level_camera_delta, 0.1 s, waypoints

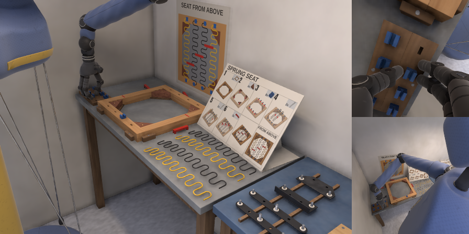R -431 657 1586, 0 100 0, -58 0 -82, 25, tips 0 -25 176, 15 23 178, -15 23 178. Base. Camera 696, 0 45 89, 100 0 0

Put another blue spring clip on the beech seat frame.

R501502500501499500499t500500500i500500500m500499500 B500500500
